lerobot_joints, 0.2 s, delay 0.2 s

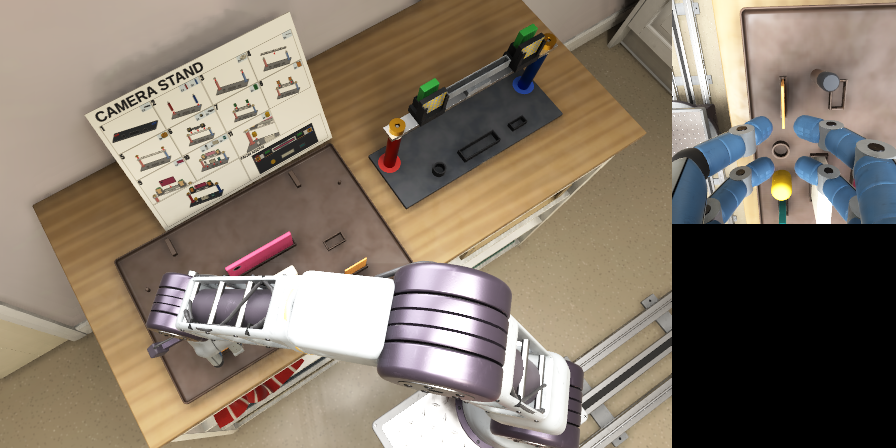R joints -45 24 108 0 48 46, 644 366 136, 0 0 -100, 100 -2 0, 16, tips 18 -16 147, 18 16 146, -18 16 146, -18 -16 147. Torso joints 420. Camera 418 272 1097, 29 -19 -94, -54 -84 0
{"j1.pos": -44.9, "j2.pos": 24.3, "j3.pos": 107.7, "j4.pos": 0.2, "j5.pos": 48.0, "j6.pos": 45.7, "grip.pos": 12, "thumb_x.pos": 18.3, "thumb_y.pos": -16.0, "thumb_z.pos": 146.8, "index_x.pos": 18.4, "index_y.pos": 15.5, "index_z.pos": 146.3, "middle_x.pos": -18.4, "middle_y.pos": 16.2, "middle_z.pos": 146.5, "ring_x.pos": -18.4, "ring_y.pos": -16.2, "ring_z.pos": 146.7, "t1.pos": 420.0}

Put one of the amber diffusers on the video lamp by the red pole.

{"j1.pos": -46.0, "j2.pos": 26.5, "j3.pos": 106.9, "j4.pos": 0.6, "j5.pos": 46.4, "j6.pos": 46.5, "grip.pos": 13, "thumb_x.pos": 18.3, "thumb_y.pos": -16.0, "thumb_z.pos": 146.4, "index_x.pos": 18.4, "index_y.pos": 15.9, "index_z.pos": 146.4, "middle_x.pos": -18.4, "middle_y.pos": 16.2, "middle_z.pos": 146.1, "ring_x.pos": -18.4, "ring_y.pos": -16.5, "ring_z.pos": 146.4, "t1.pos": 420.0}
